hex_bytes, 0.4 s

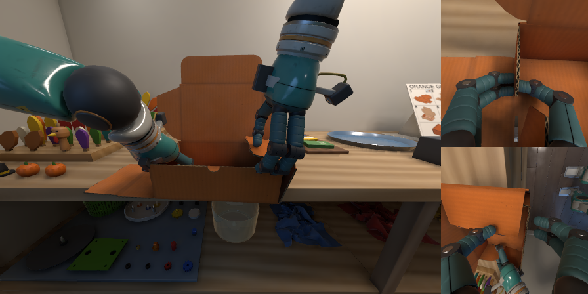R 72 88 242, -17 96 24, 0 24 -97, 60, tips 0 -39 137, 12 38 140, -12 39 139. L -120 167 346, 7 72 69, 100 -1 -9, 0, tips 0 9 128, 12 -6 129, -12 -6 129. Base. Head 0 17. Camera 1079, 0 29 96, 100 0 0

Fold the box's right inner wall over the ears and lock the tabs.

8627BE7704F689C52084380080681080081C81980081681F800800800800800800FFF800800800800800800800800800800800800800800
